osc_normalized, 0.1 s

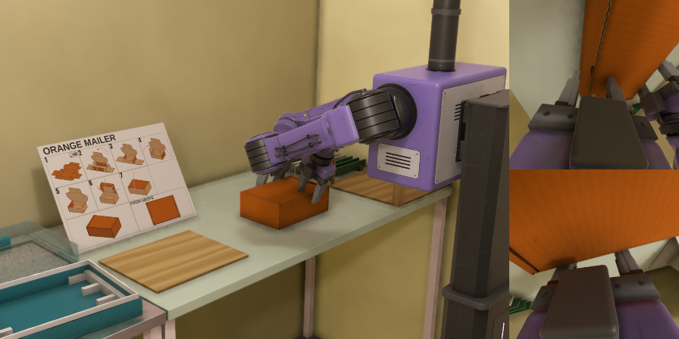R 650 -69 870, 24 18 -95, -5 98 17, 69. L 476 -62 900, 38 -11 -92, 92 0 38, 50. Base. Camera -733 1466 1554, 65 -70 -29, -73 -69 1

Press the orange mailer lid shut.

[0.008, -0.009, 0.113, 0.000, 0.000, 0.000, -0.47, -0.026, 0.023, 0.105, 0.001, 0.005, 0.000, -0.25, 0.000, 0.000, 0.000]
